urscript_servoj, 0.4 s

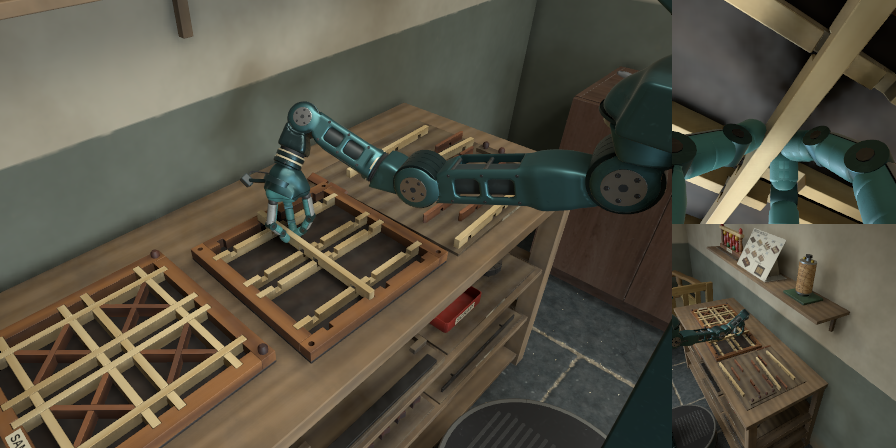R joints -16 65 46 42 -100 122, 609 236 49, -13 2 -99, -2 -100 -2, 6, tips 0 -22 152, 5 3 149, -5 3 149. Torso joints 491. Base. Camera -98 803 745, 57 -56 -60, -70 -71 0
servoj([-0.2812, 1.1406, 0.8003, 0.7295, -1.7538, 2.1280])
rq_move(244)
set_thumb([0.000, -0.022, 0.152])
set_index([0.005, 0.003, 0.149])
set_middle([-0.005, 0.003, 0.149])
set_torso([0.491])
set_base([0.000, 0.000, 0.0000])

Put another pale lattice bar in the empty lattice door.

servoj([-0.2803, 1.1319, 0.7901, 0.7285, -1.7419, 2.1166])
rq_move(240)
set_thumb([0.000, 0.000, 0.141])
set_index([-0.017, -0.010, 0.131])
set_middle([0.016, -0.009, 0.132])
set_base([0.000, 0.000, -0.0003])
